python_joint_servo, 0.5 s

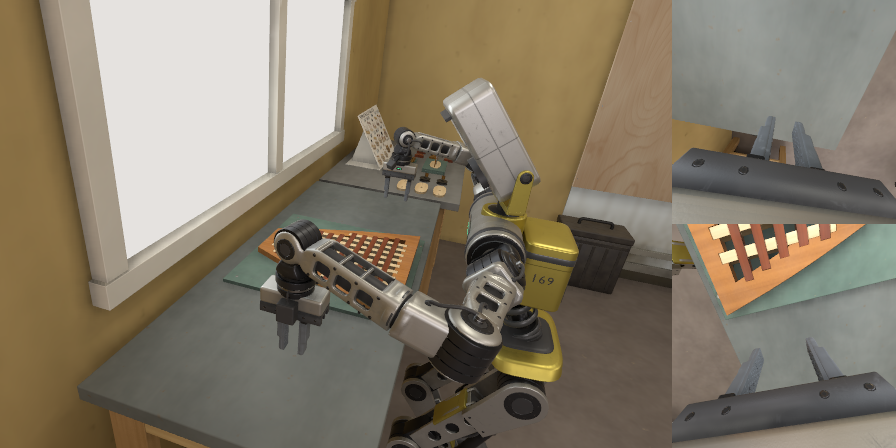R joints 137 80 -120 110 -77 103 -61, 358 -391 142, 0 0 -100, 100 1 0, 60. L joints 133 80 -118 95 -81 103 -75, 383 461 143, 0 0 -100, -100 -1 0, 25. Torso joints 326. Base. Camera 159 1024 670, 25 -87 -42, -95 -31 8
right.servo_j([2.393, 1.390, -2.102, 1.919, -1.343, 1.791, -1.061])
right.gripper.move(0.060)
left.servo_j([2.328, 1.395, -2.066, 1.663, -1.422, 1.806, -1.309])
left.gripper.move(0.025)
torso.move(0.326)
base.move(0.000, 0.000, 0.000)

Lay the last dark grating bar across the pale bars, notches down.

finish()
